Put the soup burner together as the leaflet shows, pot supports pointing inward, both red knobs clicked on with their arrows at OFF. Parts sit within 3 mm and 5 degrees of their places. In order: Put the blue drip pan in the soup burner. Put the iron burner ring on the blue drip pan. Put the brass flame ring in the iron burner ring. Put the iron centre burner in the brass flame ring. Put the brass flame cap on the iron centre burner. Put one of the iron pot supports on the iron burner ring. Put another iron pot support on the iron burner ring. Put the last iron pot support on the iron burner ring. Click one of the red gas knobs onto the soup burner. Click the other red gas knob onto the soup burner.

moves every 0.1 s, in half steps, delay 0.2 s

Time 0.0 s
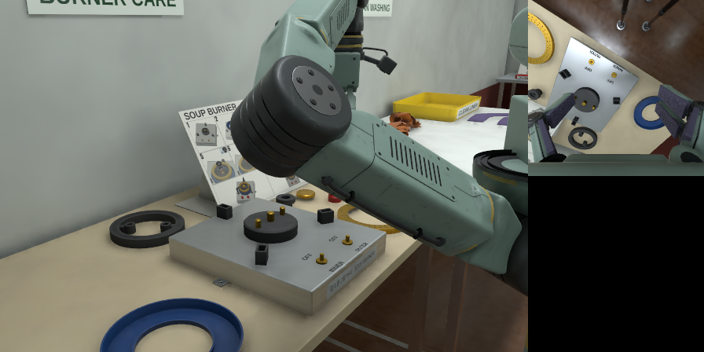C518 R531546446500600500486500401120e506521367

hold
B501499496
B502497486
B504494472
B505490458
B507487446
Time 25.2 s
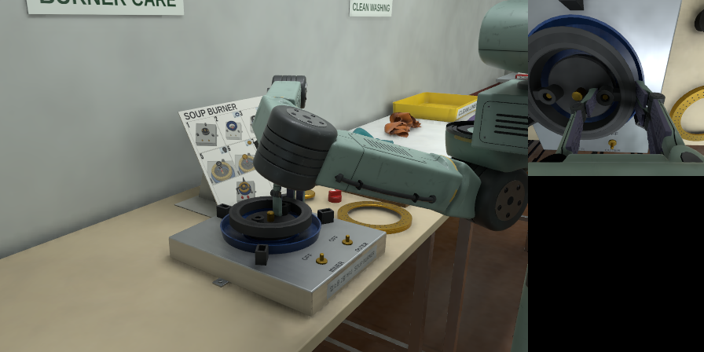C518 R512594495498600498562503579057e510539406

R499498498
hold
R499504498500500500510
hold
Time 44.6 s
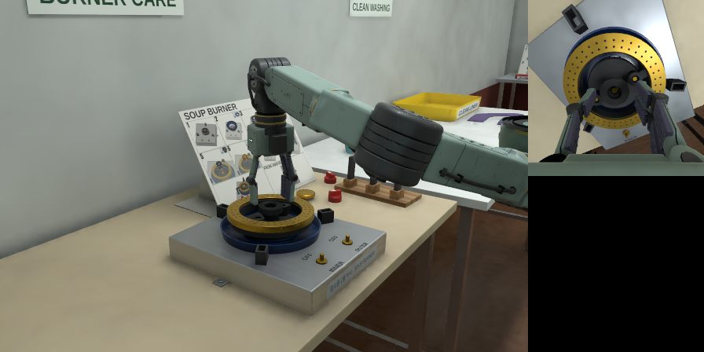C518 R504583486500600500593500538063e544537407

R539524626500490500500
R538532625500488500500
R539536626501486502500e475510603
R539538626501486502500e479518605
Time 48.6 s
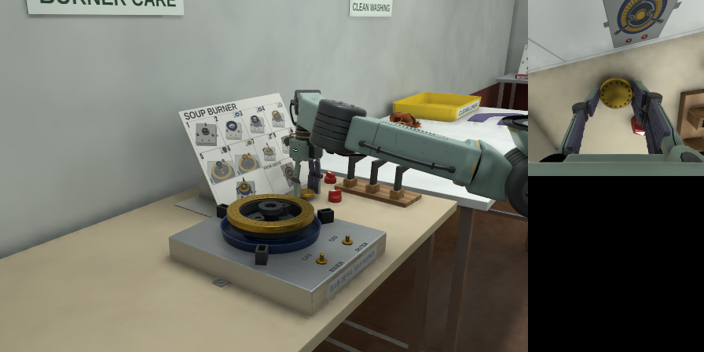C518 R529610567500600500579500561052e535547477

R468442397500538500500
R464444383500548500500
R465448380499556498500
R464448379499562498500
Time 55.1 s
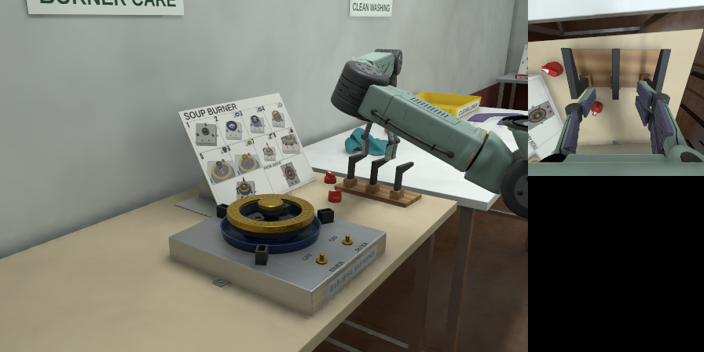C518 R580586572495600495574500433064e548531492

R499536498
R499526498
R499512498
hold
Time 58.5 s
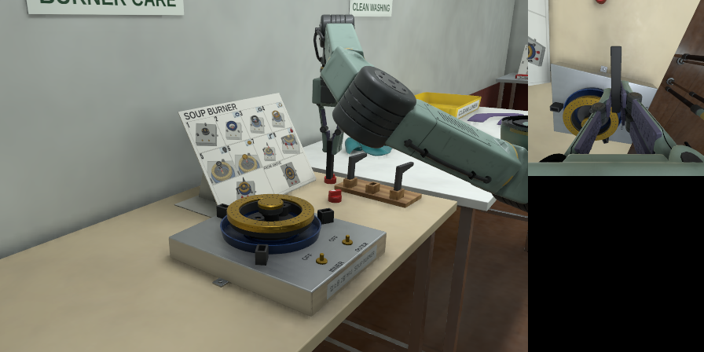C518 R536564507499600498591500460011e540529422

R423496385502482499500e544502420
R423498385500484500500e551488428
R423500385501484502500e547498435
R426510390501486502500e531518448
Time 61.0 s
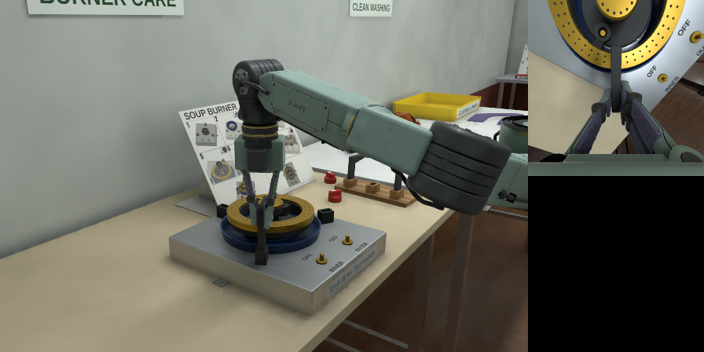C518 R498583452501600500599499486011e557540386

R500510500503500501500
R500510500
R501510502
hold
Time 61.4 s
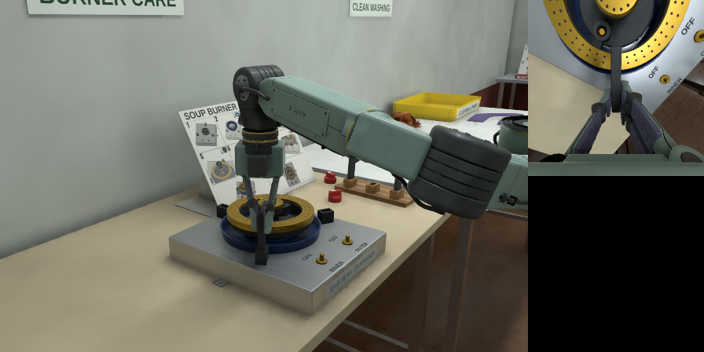C518 R498585452500600500599500486011e557542386

hold
R500498500500500500500
hold
hold
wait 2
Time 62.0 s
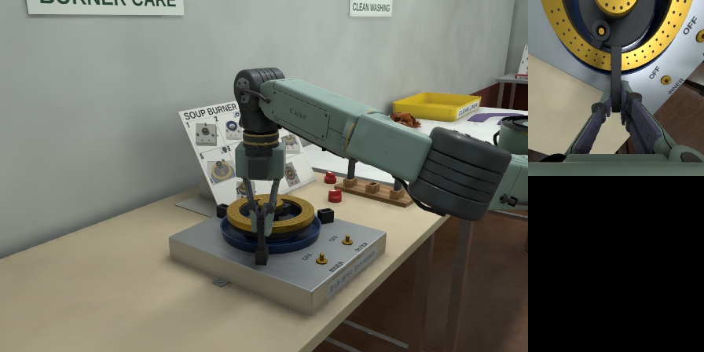C518 R498586452500600500599500486011e557542386

R500500500500500500513
hold
hold
hold
hold
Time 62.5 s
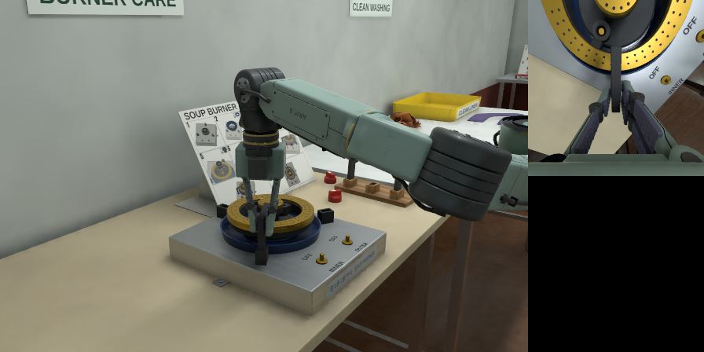C518 R498586452500600500599500486021e557542386

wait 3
R500484500
R501462502
R504430507500502500500
R512406516500504500500
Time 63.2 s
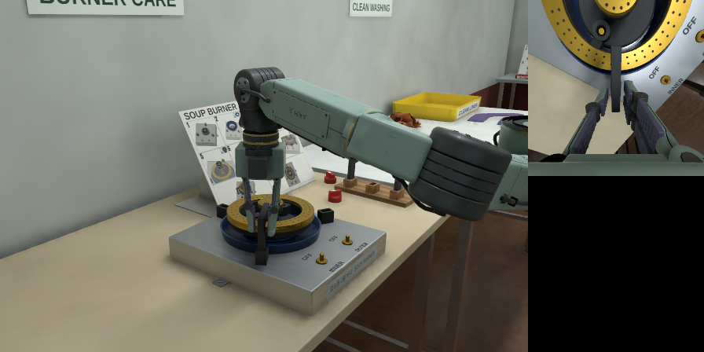C518 R498585452500600500599500486025e557542386

R536406541500506500500
R559426567499510498500
R575458585497512499500
R581482595498514501500e481482533
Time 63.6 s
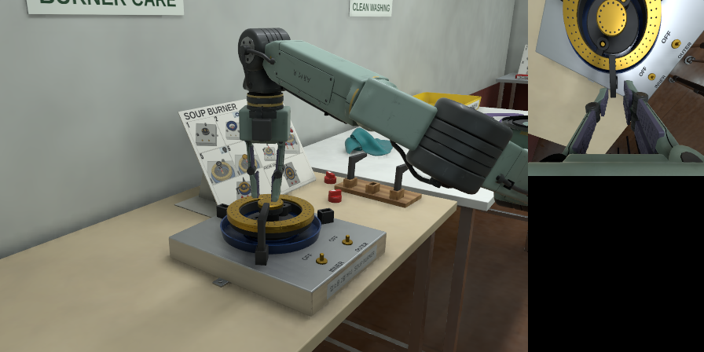C518 R501568456500600501599500483025e558533390

R585502598500514500500e473494536
R586512599499514498500e467498545
R584516596499516498500e462500552
R585516598499518498500e462496559
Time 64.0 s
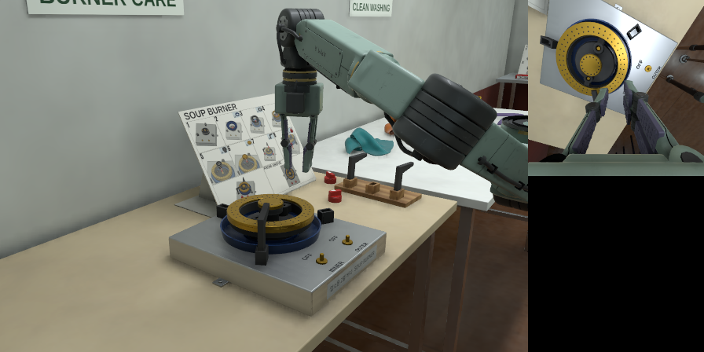C518 R518563475499600499597500474025e554528397

R584518596500518500500
R585518598498518501500
R584518596499516498500
R584518596499516498500e460506598
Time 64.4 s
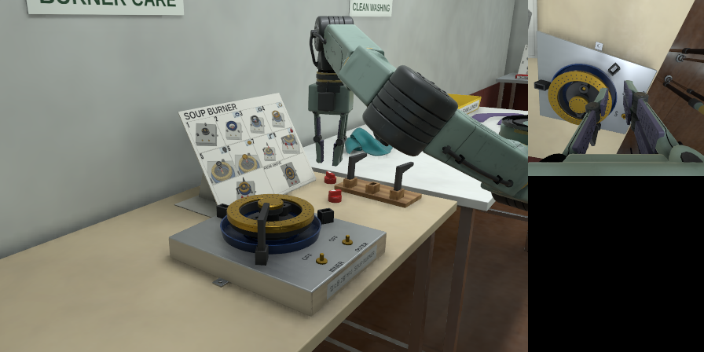C518 R536566495499600497593500462025e547526409

R583518594500518500500e463512606
R586518599500518500500e471506615
R584516596500516500500e477514621
R585516598500516500500e486514627
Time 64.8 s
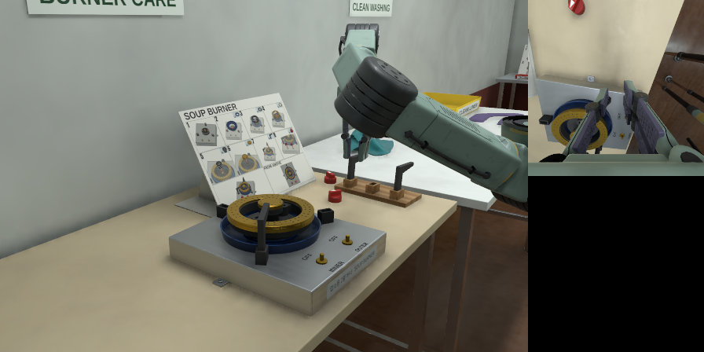C518 R554570515498600496587499451025e540525430

R582518597500516500500
R581518595501514502500
R583522594501514502500e518518626
R580526594500512500500e521534627
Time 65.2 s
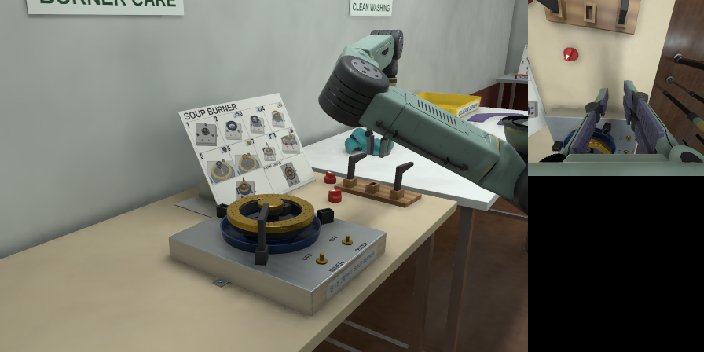C518 R574573537497600495580499440025e539526463

R573534586500510500500e525530612
R557538568503506501500
R536538541503504501500
R514532519
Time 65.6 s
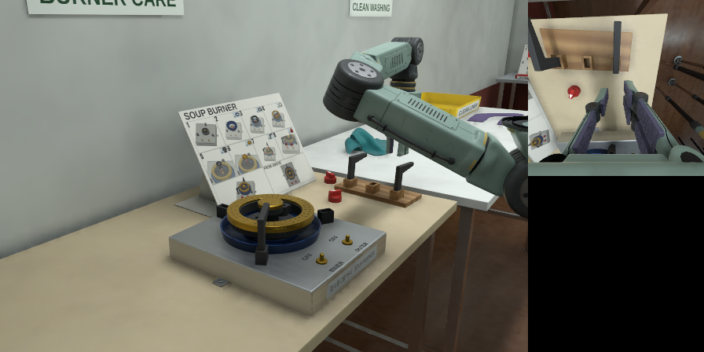C518 R589578554496600494575499434025e543530482

R502520506
hold
hold
hold
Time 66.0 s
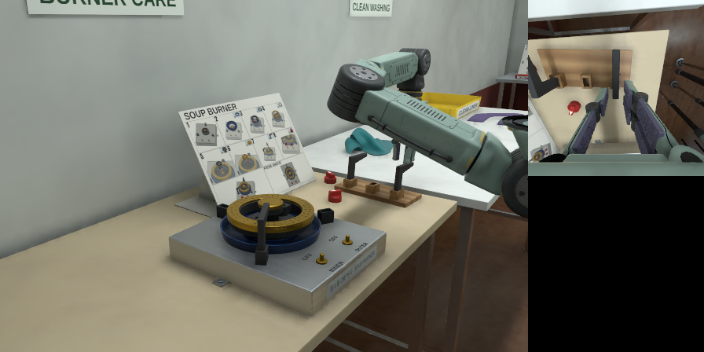C518 R594585559496600495574500433025e546533489

R499512498
R498526497
R495538496
R495542496500502500500
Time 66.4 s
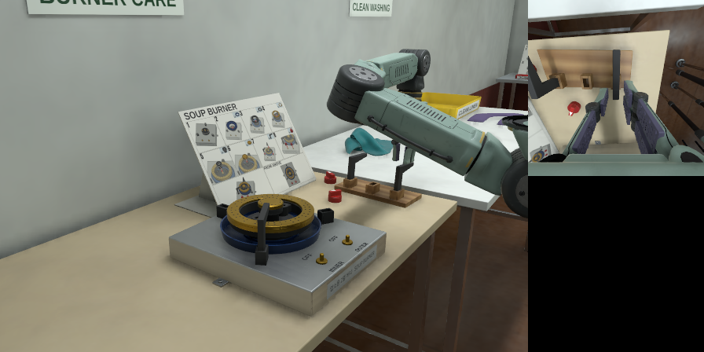C518 R594586559496600495574500433025e545533488

R498536497
R499524498
hold
R500504500
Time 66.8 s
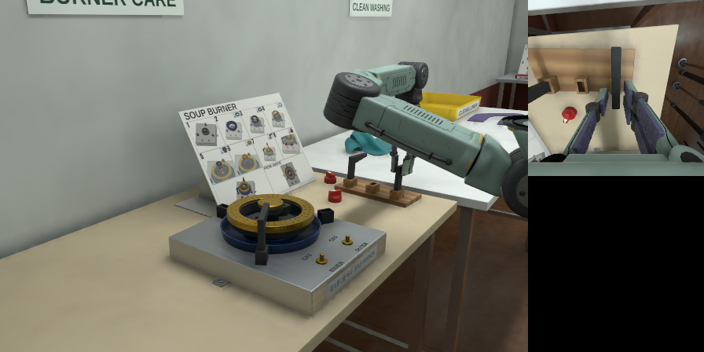C518 R593594559496600495574500432025e543537488

hold
hold
R500500500500500500475
hold
hold
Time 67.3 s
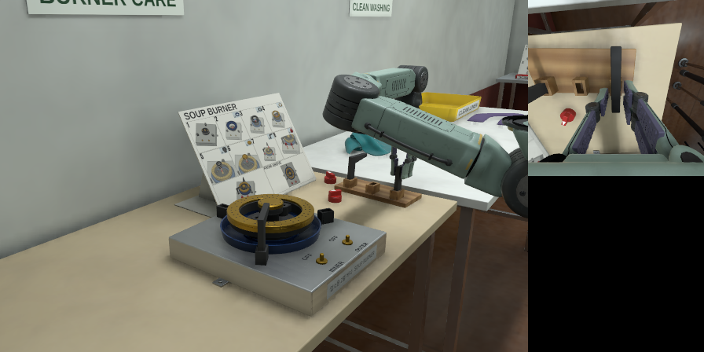C518 R593595558496600495574500432025e543537488

hold
hold
hold
hold
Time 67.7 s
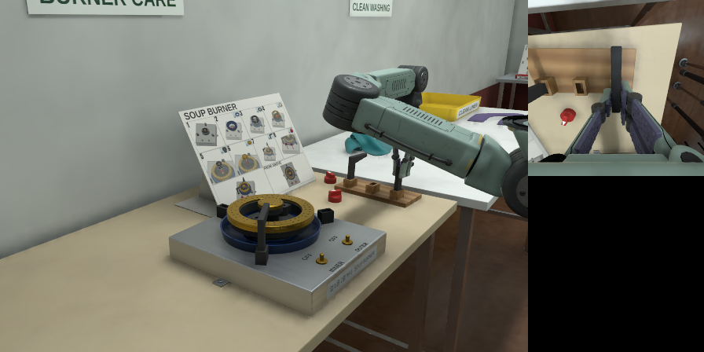C518 R593595558496600495574500432012e543537488

hold
hold
hold
R501484502
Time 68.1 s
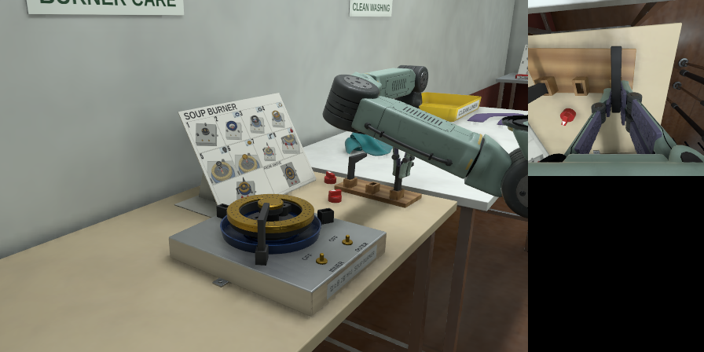C518 R593595558496600495574500432011e543537488

R501462502500498500500
R501428502500490500500
R495400496500478500500
R480388479502454499500
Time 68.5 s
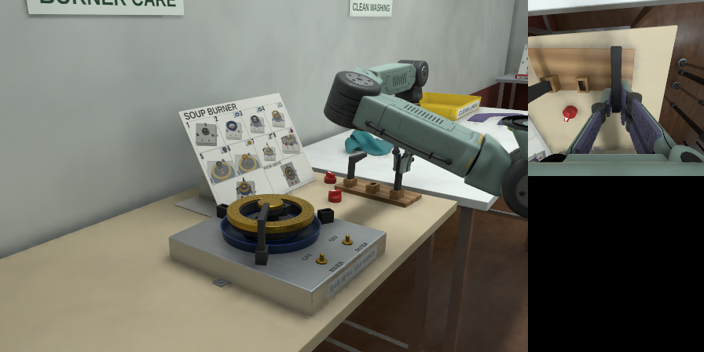C518 R593590559496600495574500433011e544536488

R462394458502432499500e495458444
R446424440502422499500e479482428
R437456433502420499500e476486413
R433480431500418500500e481482403
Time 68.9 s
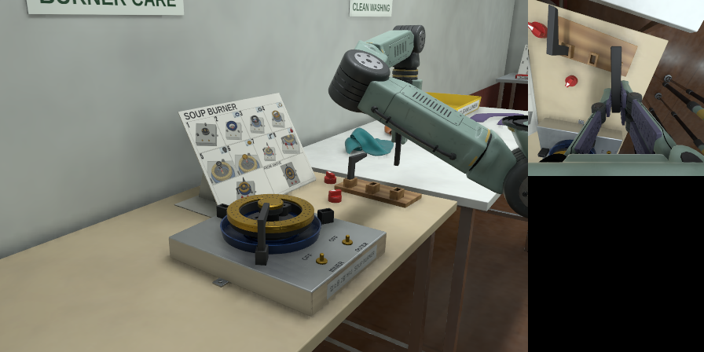C518 R588568553498600495594500465011e545526481

R435492430500418500500e477506411
R437500433500418500500e478514412
R438506435501418502500e489502408
R439506437501418502500e500490406
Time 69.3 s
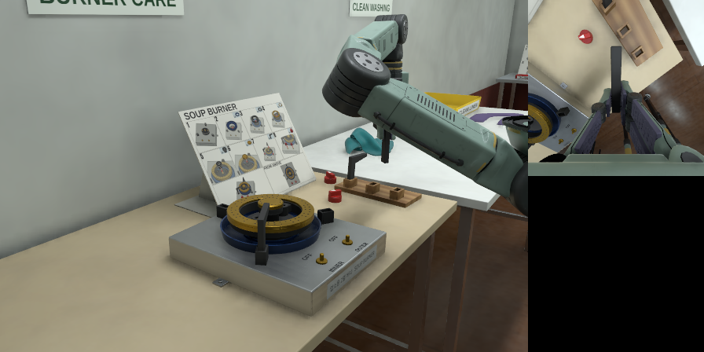C518 R574564539501600497597499523011e540524462

R440506434501416502500e495512413
R441506436500418500500e497518419
R437510433500418500500
R437508433499418503500
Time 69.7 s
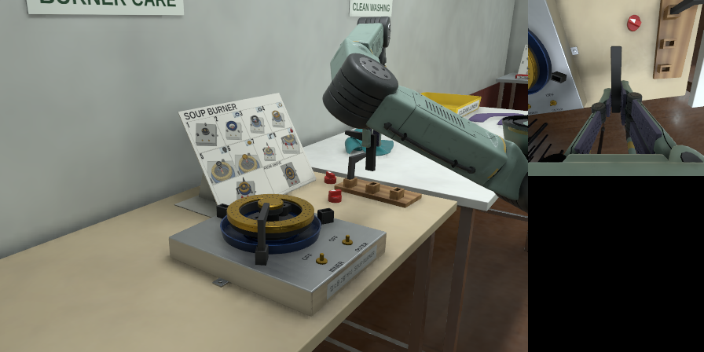C518 R561566525502600499567499574011e538525443

R435508430499418503500
R430512426499420503500e518514420
R426518419499420503500e513530423
R429526424499430503500e518524427
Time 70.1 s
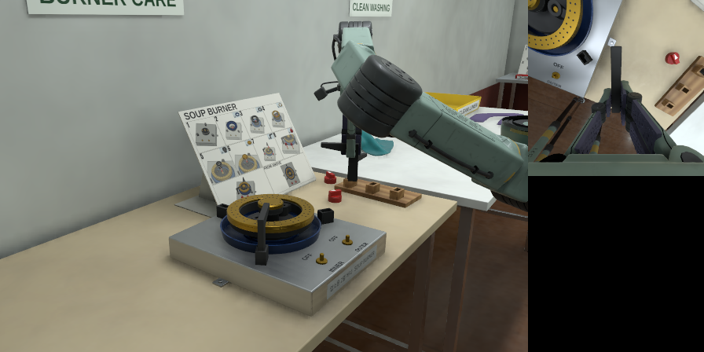C518 R548568511501600500514500599011e542525425

R436532432498442501500
R458534456498464501500
R480528479498484501500
R494518494499494503500
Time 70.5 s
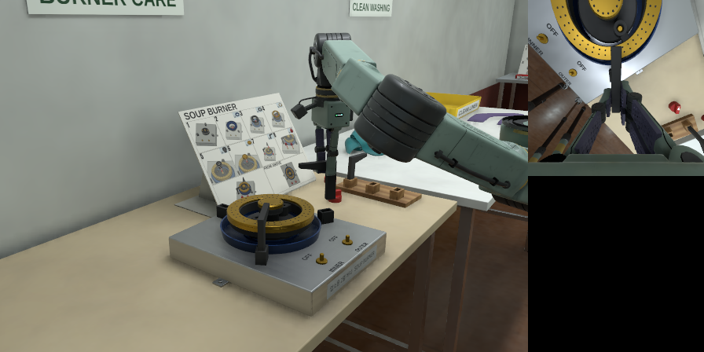C518 R534574496501600500467500595011e545530409

hold
hold
hold
hold
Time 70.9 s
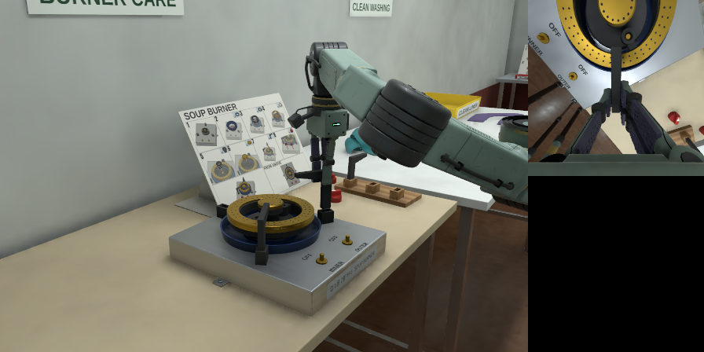C518 R532578495499600500463500593011e546531407

R501502502
R503508501
R503510501
R500510500
R500510500
R500510500
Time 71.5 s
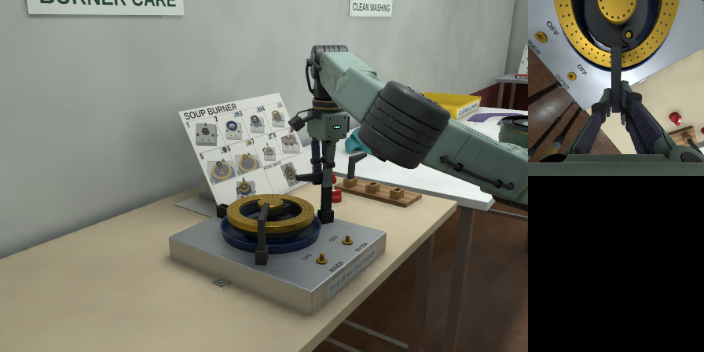C518 R532579495499600500463500593011e546532407

R500510500
R502510499
R502510499
R500510500
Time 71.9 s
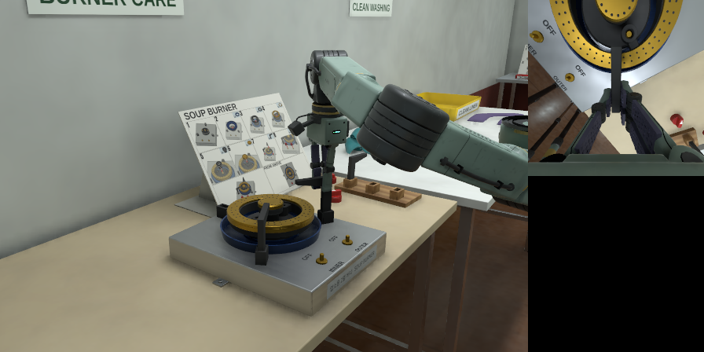C518 R532582495499600500463500593011e546533406

R500510500
R500510500
R500510500
R500510500
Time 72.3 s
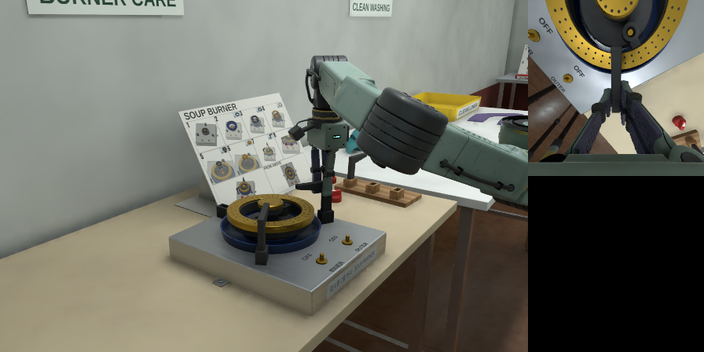C518 R533584495499600500463500593011e545533406

R500508500
hold
hold
R500502500500500500513
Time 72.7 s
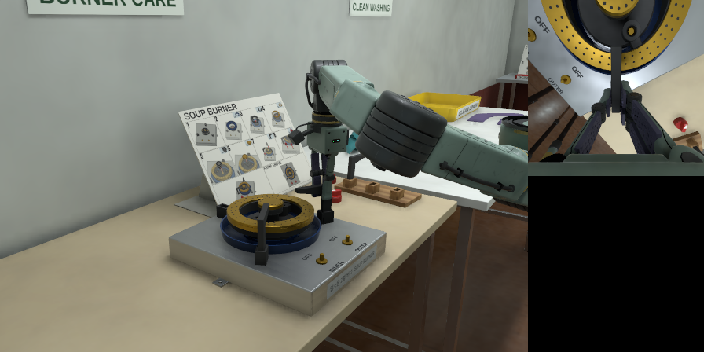C518 R532586495499600500463500593011e545534406

hold
hold
hold
hold
hold
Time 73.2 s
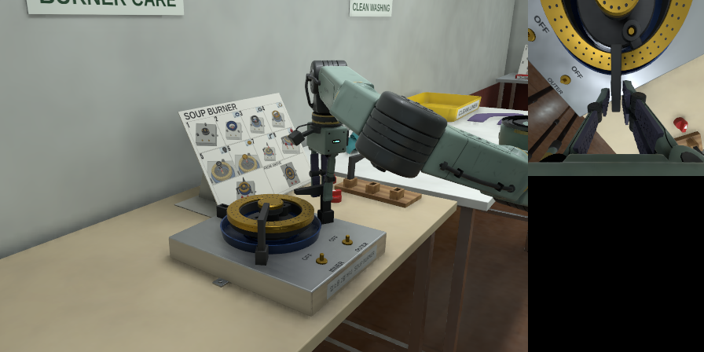C518 R532586495500600500463500593024e545535406

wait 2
R500484500
R501462502
R502428506
R506406517500496500500
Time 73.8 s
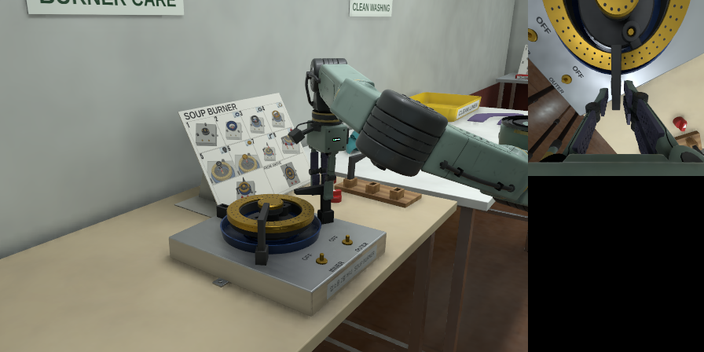C518 R532584495499600500463500593025e545534406

R517406546498492501500e496452554
R527428577498490501500e475474584
R537456604498488501500e467482606
R543484613498484501500e467494613
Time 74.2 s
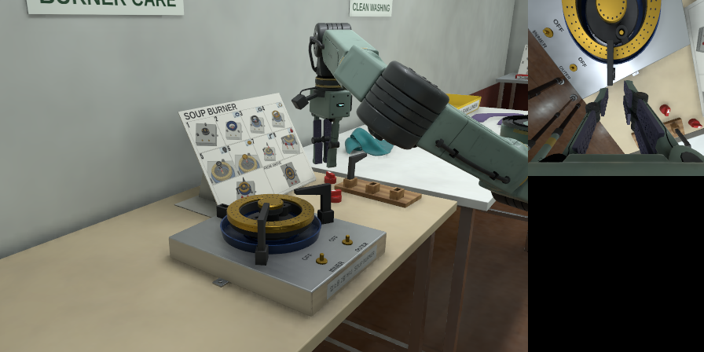C518 R536565504499600500459500591025e544525417

R546502618499482503500e471500620
R542514615499482503500e484498614
R543518617499482503500e492500619
R542520615499482503500e493516620
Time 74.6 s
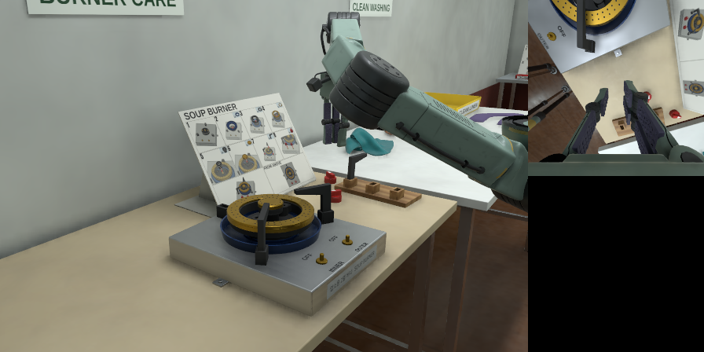C518 R544563525498600498450500587025e540524435

R542522615501482502500e502516619
R543522617501482502500e515508618
R544522614499482503500
R544524614499484503500
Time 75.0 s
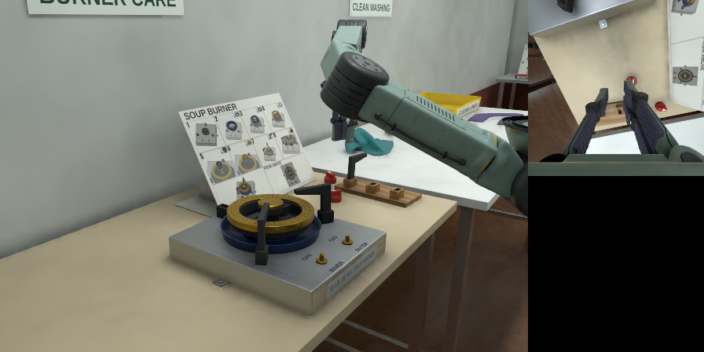C518 R553567549497600497439501579025e539525461

R541532614501484502500
R539540610502486503500
R531552591502490503500
R525558569501492502500
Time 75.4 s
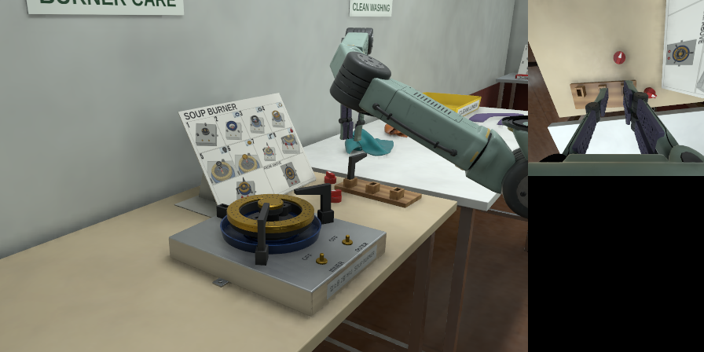C518 R562573572497600495430501571025e547527485

R513552539
R502538515503498501500
R498520501
R497508499
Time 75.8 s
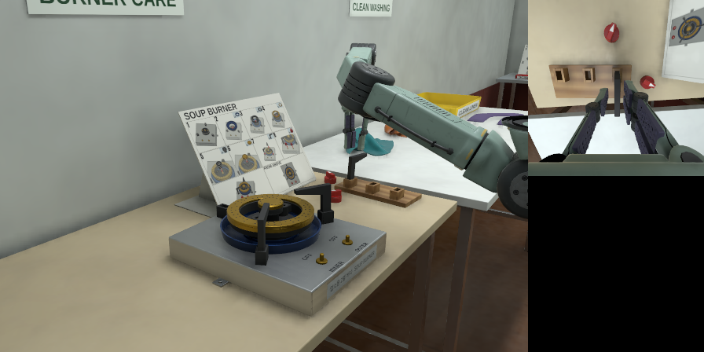C518 R566583584496600494427501568025e553532499

R498502501
hold
R500502500
R499514498
R497526499
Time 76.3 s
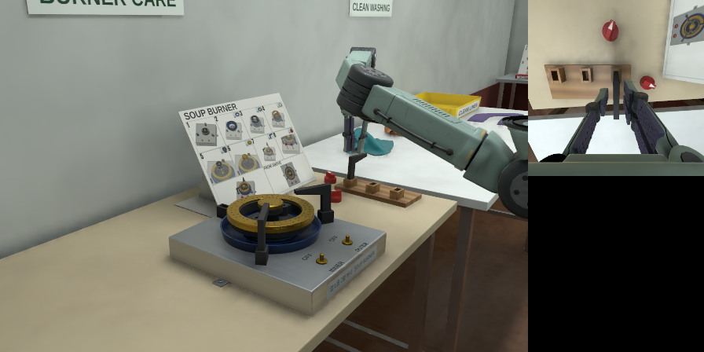C518 R566585585496600495427500568025e552533499

R497540499
R497544499500498500500
R499536498
R499524498
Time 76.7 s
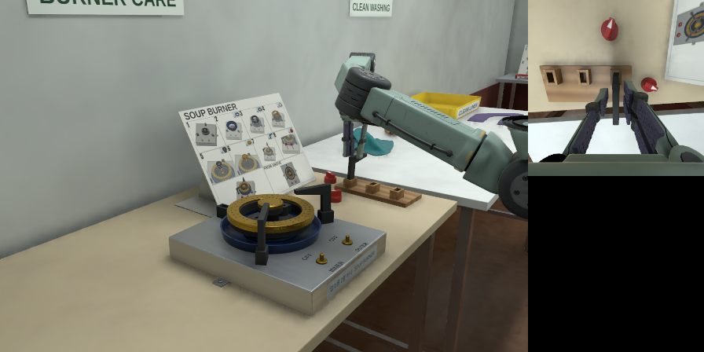C518 R566590584496600495427500568025e551535499

R500512500
hold
R500500500
hold
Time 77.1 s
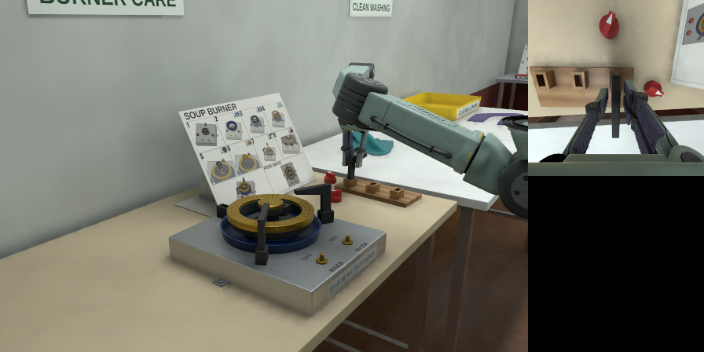C518 R566595584496600495426500567025e550538499

R500500500500500500475
hold
hold
hold
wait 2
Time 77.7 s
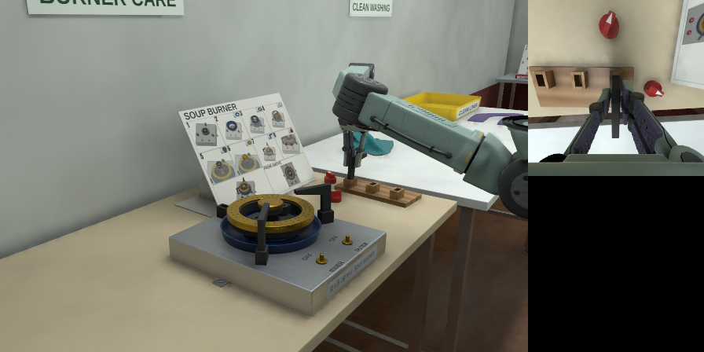C518 R566595584496600495426500567013e550538499

hold
hold
hold
hold
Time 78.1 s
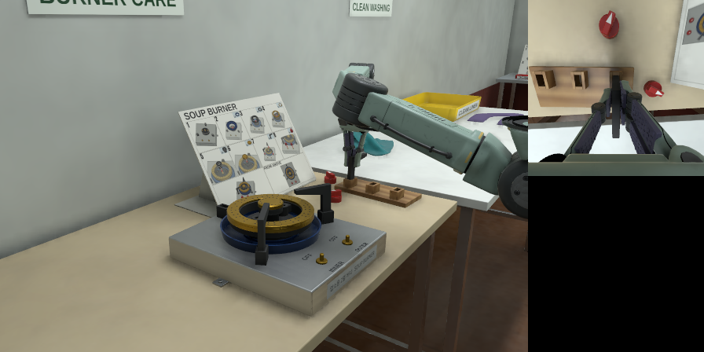C518 R566595584496600495426500567011e550538499

R500484500
R500464500
R500428500500504500500
R494402494500510500500
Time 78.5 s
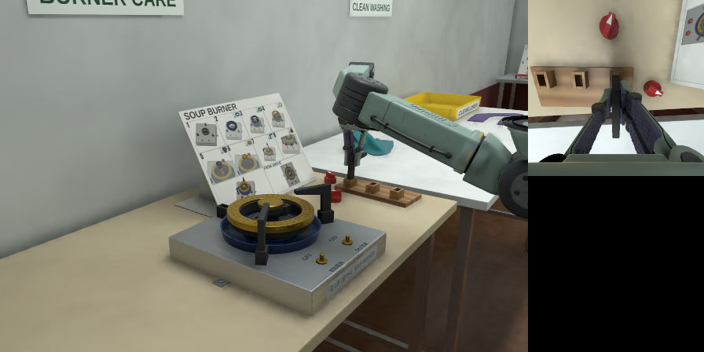C518 R565594584496600495426500567011e550537499

R471392473502520499500
R443410446502528499500e479470447
R417436425502536499500
R408464414499542498500
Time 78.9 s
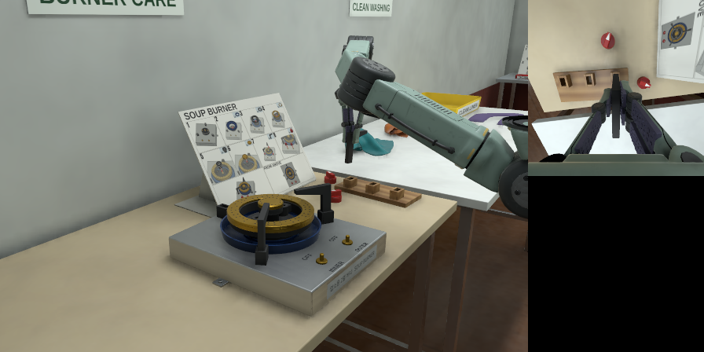C518 R562575581496600496433500574011e552530496

R405484409499546498500
R405496409499550498500
R401502406499552498500
R401502406500554496500
